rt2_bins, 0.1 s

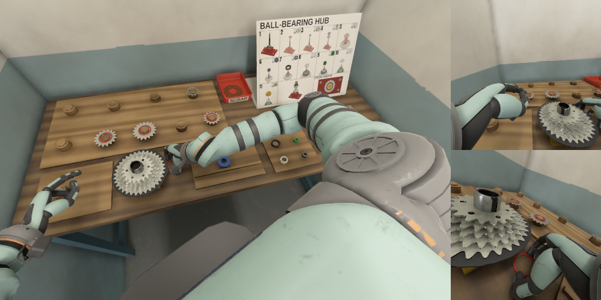R 427 -94 0, 0 39 -92, 100 -1 0, 23, tips 14 15 91, 14 63 91, 5 37 56. L 389 110 137, 17 -69 -71, -98 -5 -18, 0, tips 27 -66 80, 24 -92 102, 4 -34 54. Base. Camera 93 -43 579, 41 -34 -84, -58 -81 5

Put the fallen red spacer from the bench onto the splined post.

0 128 124 128 115 128 128 193 128 128 128 128 128 128 128 128 128 128 128 128 128 128 128 255 128 128 128 128 128 128 128 128 128 128 128 128
